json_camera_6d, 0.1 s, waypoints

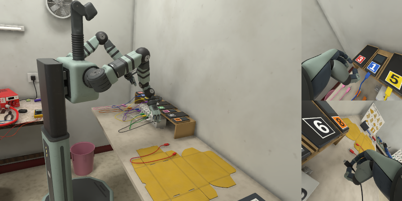R 40 144 1297, -2 94 35, 42 33 -85, 2, tips 15 28 91, 15 48 92, 6 38 53, -8 37 47. L -123 -125 1656, 43 83 36, 12 34 -93, 11, tips 14 -23 90, 15 -56 92, 5 -36 62, -8 -34 55. Base. Camera 647, 8 -94 -33
{"right": {"position": [0.040, 0.144, 1.297], "rotation": [0.909, -0.131, 0.395, 0.416, 0.328, -0.848], "gripper": 0.002, "thumb": [0.015, 0.028, 0.091], "index": [0.015, 0.048, 0.092], "middle": [0.006, 0.038, 0.053], "ring": [-0.008, 0.037, 0.047]}, "left": {"position": [-0.123, -0.125, 1.656], "rotation": [0.897, -0.439, -0.049, 0.116, 0.342, -0.932], "gripper": 0.011, "thumb": [0.014, -0.023, 0.090], "index": [0.015, -0.056, 0.092], "middle": [0.005, -0.036, 0.062], "ring": [-0.008, -0.034, 0.055]}, "base": [0.000, 0.000, 0.000]}

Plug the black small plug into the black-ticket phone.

{"right": {"position": [0.066, 0.127, 1.302], "rotation": [0.920, -0.125, 0.373, 0.393, 0.328, -0.859], "gripper": 0.000, "thumb": [0.016, 0.038, 0.086], "index": [0.017, 0.038, 0.087], "middle": [0.005, 0.038, 0.052], "ring": [-0.008, 0.036, 0.047]}, "left": {"position": [-0.123, -0.124, 1.656], "rotation": [0.899, -0.436, -0.045, 0.117, 0.338, -0.934], "gripper": 0.011, "thumb": [0.014, -0.023, 0.090], "index": [0.015, -0.056, 0.092], "middle": [0.005, -0.037, 0.063], "ring": [-0.008, -0.034, 0.055]}, "base": [0.000, 0.000, 0.000]}
